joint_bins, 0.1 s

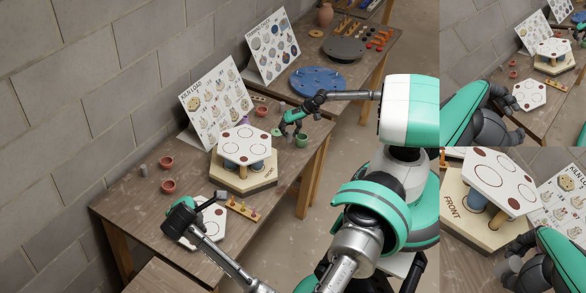R joints 37 72 -52 91 89 -40 -23, 493 -368 136, 0 0 -100, 86 51 0, 21, tips 15 28 124, 24 64 125, 7 64 125, -10 40 59, -21 40 54. L joints 82 96 -60 96 125 -84 -18, 374 416 458, -18 -29 -94, -86 50 1, 26, tips 15 -26 124, 24 -67 125, 6 -68 125, -10 -40 66, -21 -39 60. Torso joints 344. Base. Camera -38 897 1322, 43 -59 -68, -82 -58 -1

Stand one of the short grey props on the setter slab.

137 126 132 133 122 115 139 16 128 128 128 128 128 128 128 128 128 128 128 128 128 128 128 128 128 128 128 128 128 128 70 128 128 128 128 128 128 128 128 128 128 128 128 128 128 128 128 128 128 128
